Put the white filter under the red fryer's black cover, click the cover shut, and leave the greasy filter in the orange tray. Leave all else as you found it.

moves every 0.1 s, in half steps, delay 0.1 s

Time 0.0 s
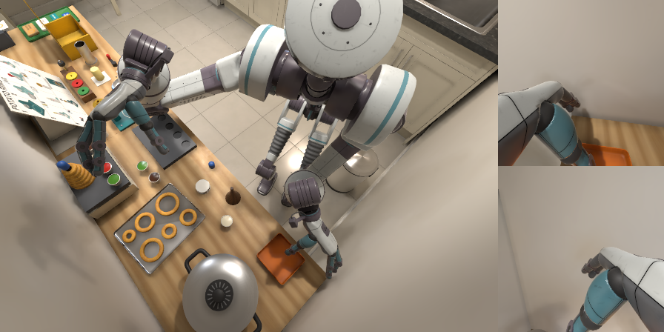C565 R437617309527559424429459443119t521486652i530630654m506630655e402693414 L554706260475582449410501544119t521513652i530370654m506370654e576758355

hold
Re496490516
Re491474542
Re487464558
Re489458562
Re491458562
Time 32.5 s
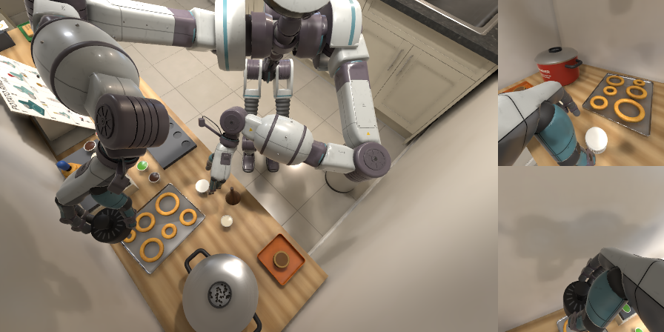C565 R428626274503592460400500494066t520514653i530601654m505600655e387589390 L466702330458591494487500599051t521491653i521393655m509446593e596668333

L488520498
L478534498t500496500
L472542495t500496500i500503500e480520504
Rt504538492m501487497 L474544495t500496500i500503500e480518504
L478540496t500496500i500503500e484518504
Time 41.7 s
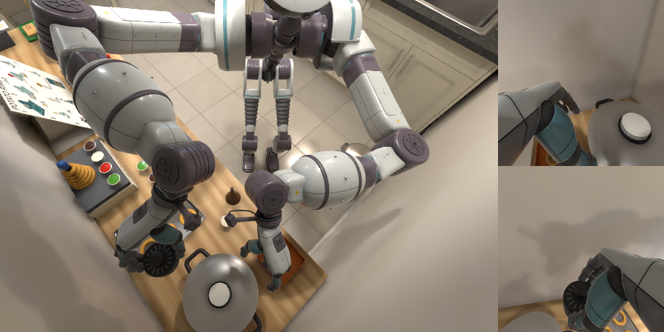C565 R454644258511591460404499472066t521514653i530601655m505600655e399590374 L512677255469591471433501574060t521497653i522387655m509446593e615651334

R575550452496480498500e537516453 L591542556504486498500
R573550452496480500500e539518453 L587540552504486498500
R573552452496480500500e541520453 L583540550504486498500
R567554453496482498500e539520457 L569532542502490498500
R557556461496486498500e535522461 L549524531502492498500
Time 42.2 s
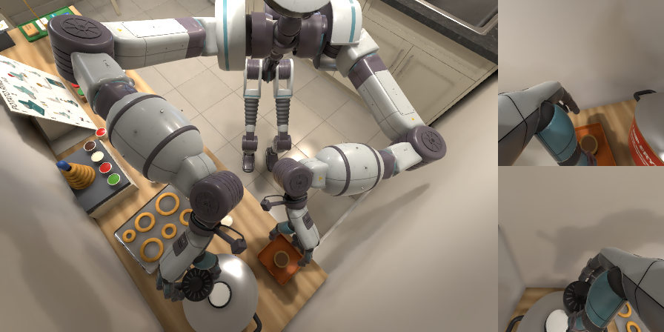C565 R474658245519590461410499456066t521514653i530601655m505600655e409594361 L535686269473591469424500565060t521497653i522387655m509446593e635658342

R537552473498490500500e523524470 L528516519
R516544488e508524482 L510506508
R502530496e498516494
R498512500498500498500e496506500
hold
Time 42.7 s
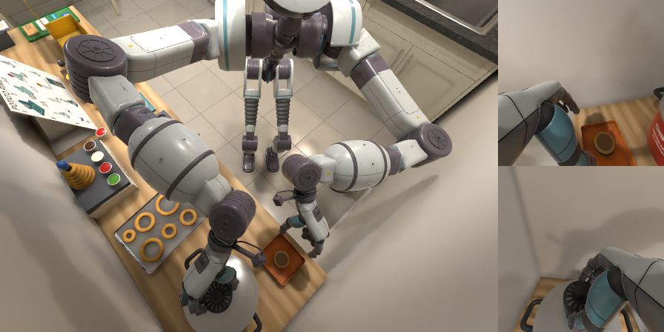C565 R483670239522590461414499449066t521514653i530601655m505600655e415599354 L542690274475592469422500563060t521497653i522387655m509446593e641660345

hold
hold
R500516500498500500500
R502532500496500500500
R502540502
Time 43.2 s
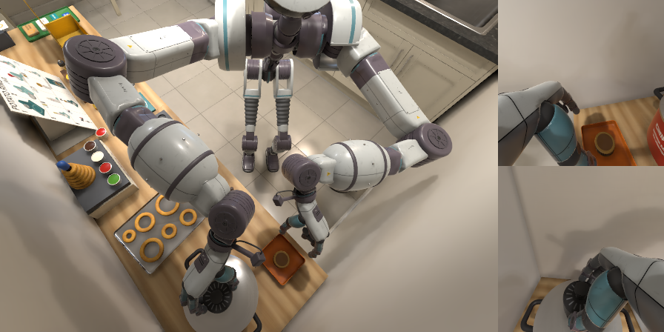C565 R483671239522589460414499449066t521514653i530601655m505600655e414600354 L542690274475592469422500563060t521497653i522387655m509446593e641660345

R502536500
R502532500
R502530498e500520492
R500534496e500520492
R500542494
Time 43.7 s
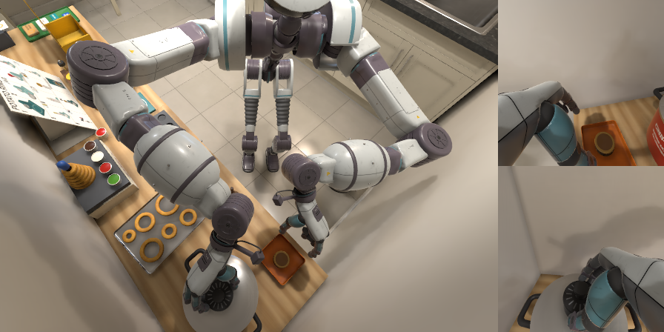C565 R483679239522588459414498449066t522515653i530601655m506600654e415603353 L542689274475592469422500563060t521497653i522387655m509446593e641660345

R502540494
R502540494
hold
hold
R502526494
R502514494
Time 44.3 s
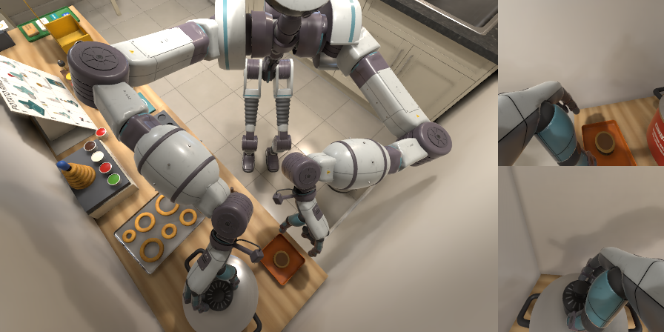C565 R483679240523588458414498449066t524515653i530601655m506600654e414603353 L542689275475591468422500563060t521497653i522387655m509446593e641660345

R502502496
R502492498
R500492498
R500492498
R500492500498500500500
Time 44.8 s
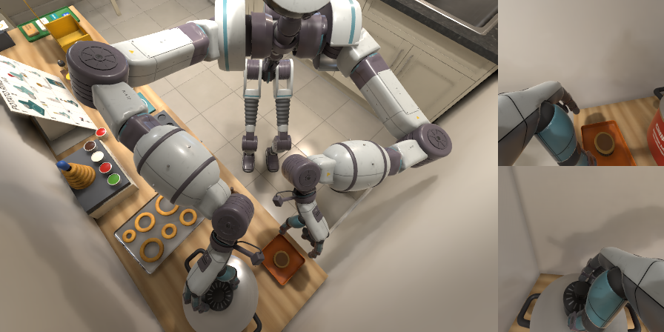C565 R483678239522589460414498449066t521514653i530601655m505600654e415602353 L542690274475592469422500563060t521497653i522387655m509446593e641660345

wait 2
R500494500t503529496i500481498m501490498
R500496500t501510500i500493500m500497500
R500498500t500499500i500501500m500501500
hold
R500500500i500501500m500501500
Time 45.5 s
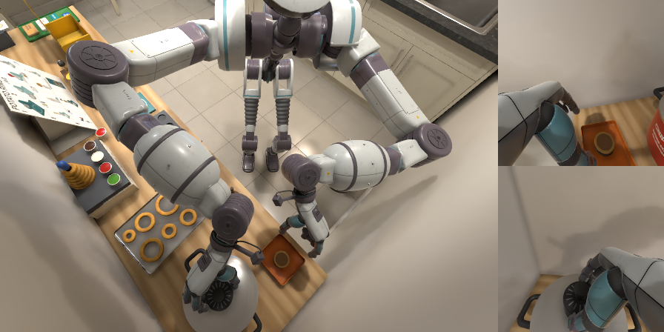C565 R483678239522588459414498449069t521512653i530602655m505601655e415602353 L542690274475592469422500563060t521497653i522387655m509446593e641660345

Rt501500500i500501500m500501500
R498488504t500498500i500503500m500503500e494500504
R496470512t501493500i500507500m501507500e488492512
R491446524502500500500t500492500i500509500m501509500e481478524
R493428540t500492500i500510500m501510500e479468532
R497426562504502502500t500492500i500510500m500510500e477462538
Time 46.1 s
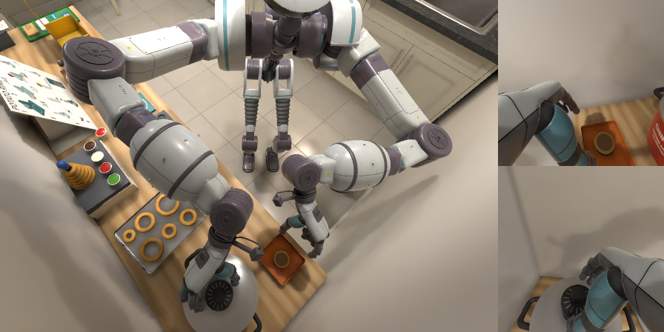C565 R482672241522588459414498449083t521506653i530610655m505609655e412600355 L542690274475592469422500563060t521497653i522387655m509446593e641660345

R500438580508504502500t500491500i500510500m500510500e479462538
R506450584510504502500t500490500m500511500e481466536
R508460580510504502500t500490500i500507500m500511500e485472530
R507472562508504502500t500491499i500507499m500509500
R505482542506502500500
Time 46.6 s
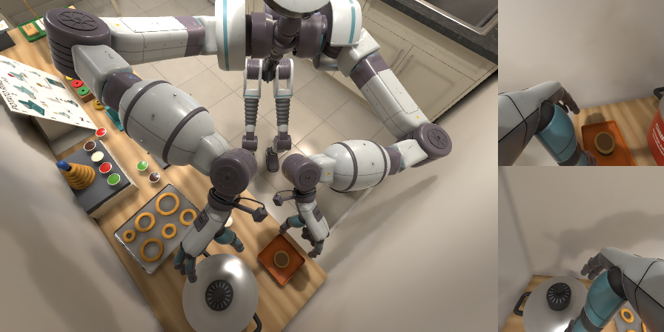C565 R482656261520591462413499451113t521492653i530624655m506626655e407591365 L542690274475592469422500563060t521497653i522387655m509446593e641660345

R502492520
hold
hold
R500502500
hold
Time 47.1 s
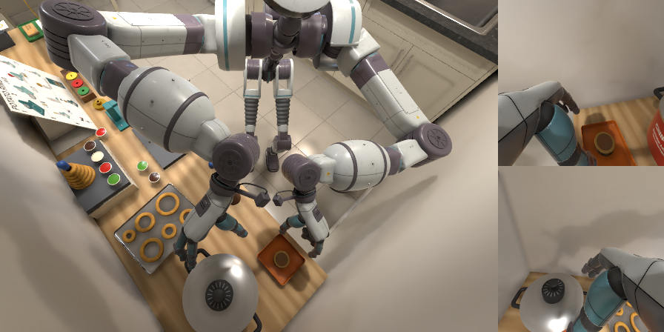C565 R483654267519591465412500452119t521486652i530630654m506630655e405589367 L542690274475592469422500563060t521497653i522387655m509446593e641660345

hold
hold
hold
hold
hold
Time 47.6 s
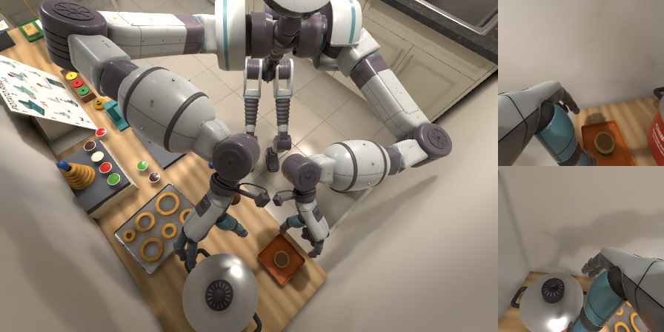C565 R483654267519592465412500452119t521486652i530630654m506630655e405589367 L542690274475592469422500563060t521497653i522387655m509446593e641660345

hold
hold
hold
hold
hold
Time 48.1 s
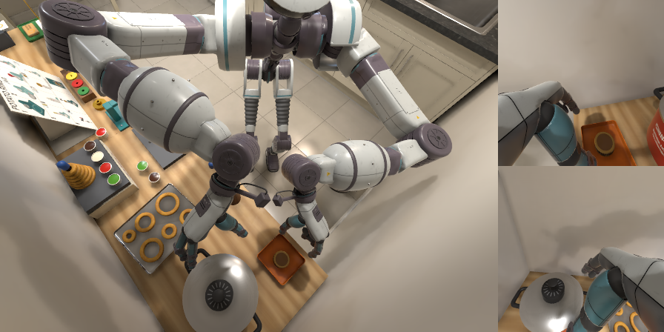C565 R483654267519592465412500452119t521486652i530630654m506630655e405589367 L542690274475592469422500563060t521497653i522387655m509446593e641660345

done
